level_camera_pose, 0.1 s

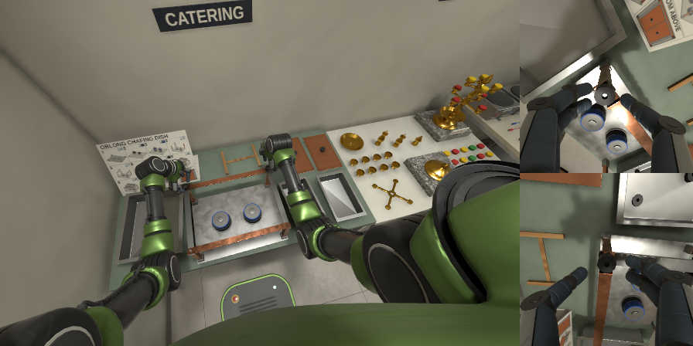R 42 801 550, 0 100 0, 44 0 -90, 50, tips 0 -34 145, 12 33 146, -12 33 146. L -344 817 448, 0 100 0, 44 0 90, 37, tips 0 27 145, 12 -26 147, -12 -27 146. Base. Camera 1026, 0 85 53, 100 0 0
R510700387500600500544500410050t500500500i500500500m500500500 L414704362500600500544500590037t500500500i500500500m500500500 B500500500

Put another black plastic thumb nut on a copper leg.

R518699389499600501552501414051 L414699362500600500544500590037
